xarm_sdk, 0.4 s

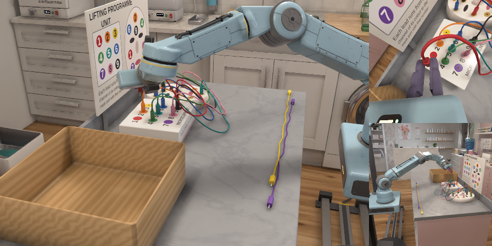R 740 231 188, 52 -63 -58, -77 -64 0, 11. Base. Camera 341 1142 554, 26 -86 -44, -96 -29 0
arm.set_servo_cartesian([740.1, 231.3, 188.1, 179.6, -54.6, -50.2])
arm.set_gripper_position(128)
base.move(0.0, 0.0, 0.0)

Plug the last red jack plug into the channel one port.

arm.set_servo_cartesian([762.4, 205.0, 185.5, 179.6, -54.6, -50.1])
arm.set_gripper_position(0)
